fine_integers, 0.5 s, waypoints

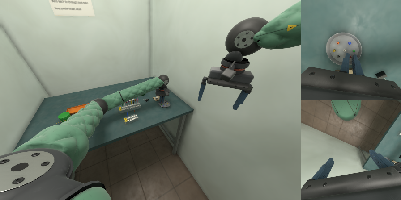R 541 -40 1151, 0 0 -100, 0 100 0, 110. L 858 290 825, 0 0 -100, -50 87 0, 11. Camera 141 41 1392, 72 36 -59, 45 -89 0
54115,-4034,115078,15,-31399,29,11000,85792,29012,82545,8127,-30338,-39,1072

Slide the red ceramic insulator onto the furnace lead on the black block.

54166,-4006,115062,4,-31401,23,11000,85740,29017,81680,8071,-30353,-41,672
